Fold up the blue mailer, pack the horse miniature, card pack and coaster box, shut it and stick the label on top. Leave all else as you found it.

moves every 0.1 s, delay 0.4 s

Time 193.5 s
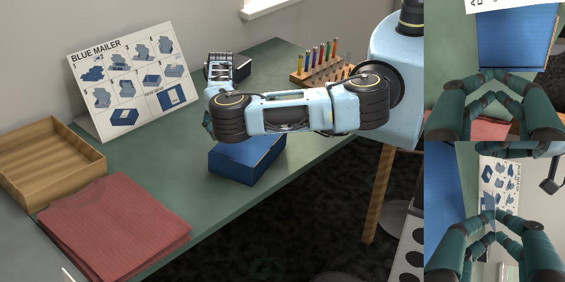C535 R538705582415518550485402509000t519495630i519507631m481508631r481496631e656704581 L507711563500600500586500449000t518506630i519493630m481495630r481509630e513648487

R506521497496500494500 L522496537501500500500e504497535
R509529496495500492500 L532499553
R511530496494500490500 L537505560
R512528495493500489500 L539511561
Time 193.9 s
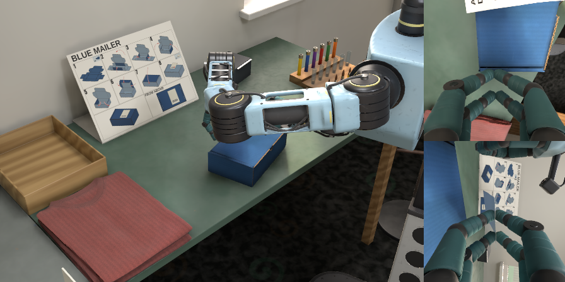C535 R538705582415518550485402509000t519495630i519507631m481508631r481496631e656704581 L507711563500600500586500449000t518506630i519493630m481495630r481509630e513648487

R511524494493500488500 L538513558
R507520496492500486500 L529510543
R504516498491500484500 L518506525
R500512500489500483500
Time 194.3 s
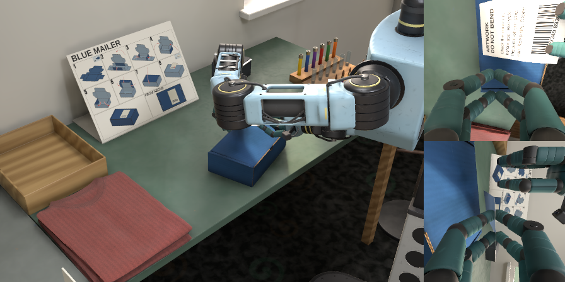C535 R540714581417527549477404514000t519495630i519507631m481508631r481496631e658703580 L515712578500600500586500449000t518506630i519493630m481495630r481509630e515648499

R498510500489500482500 L503503502
R498506499492499487500 L502517499
R499503499495499492500 L503531499
L503535499
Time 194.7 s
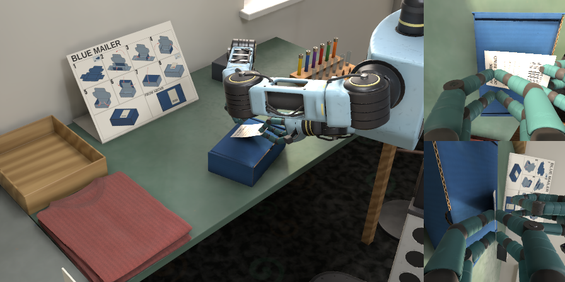C535 R543720581422543546463410522000t519495630i519507631m481508631r481496631e658703578 L524715591500600500586500449000t518506630i519493630m481495630r481509630e521651514

L503529499
L503522498
L502517498e503506503
R501500499 L502512498e502503503
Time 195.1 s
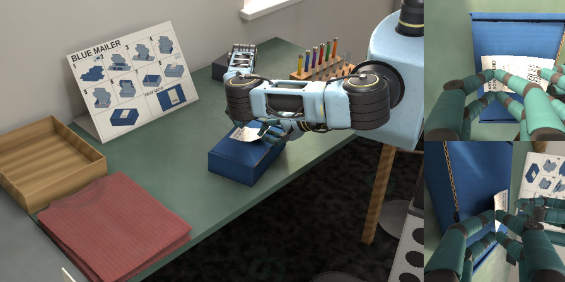C535 R542723580429556542451417529000t519495630i519507631m481508631r481496631e655703575 L524720591500600500586500449000t518506630i519493630m481495630r481509630e522653515

Lt500494498i500510497m500508497r500492497
Lt500484492i500523487m500521488r500479489
Lt500476485i500534475m500531477r500468478
Lt500476485i500535475
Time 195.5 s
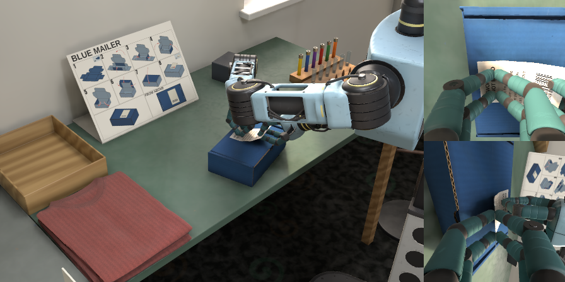C535 R542723580429557541451418529000t519495630i519507631m481508631r481496631e655703575 L525727591500600501586500449000t518506630i519493630m481495630r481509630e523657515

hold
R500499500t500505498i500490495m500491496r500510495
R499498500t500502500i500497499m500497499r500503499
R498496501t500499500i500501500m500501500r500499500
